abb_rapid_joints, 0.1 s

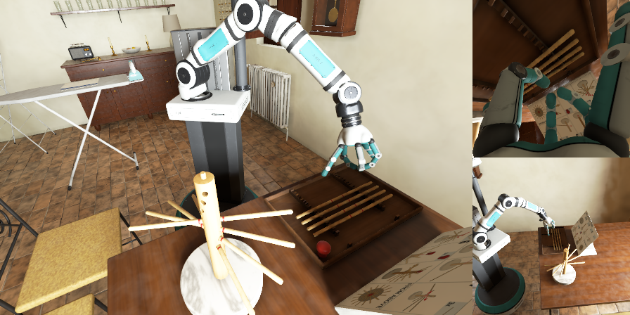R joints -75 49 82 -34 31 64, 320 670 112, 37 27 -89, 71 54 46, 20, tips 0 -18 133, 113 -37 129, 11 15 133, -11 15 133, -113 -36 129. Torso joints 653. Base. Camera 1008 452 589, -80 -24 -55, -24 97 -7
MoveAbsJ [-74.6,48.9,82.2,-33.9,31.2,64.2], vmax, fine, tool0;
g_MoveTo 19.9;
Set_thumb [0.0,-17.7,132.8];
Set_index [112.6,-36.6,129.3];
Set_middle [10.7,14.5,132.6];
Set_ring [-10.7,14.6,132.7];
Set_little [-112.9,-36.3,129.0];
Set_torso [653.3];
Set_base [0.0,0.0,0.0];

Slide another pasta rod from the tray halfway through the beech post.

MoveAbsJ [-77.4,52.4,79.8,-34.2,30.3,65.2], vmax, fine, tool0;
g_MoveTo 20.0;
Set_thumb [0.0,-17.8,132.9];
Set_index [113.2,-36.7,129.4];
Set_middle [10.3,14.6,133.1];
Set_ring [-10.9,14.8,132.9];
Set_little [-113.3,-36.5,128.4];
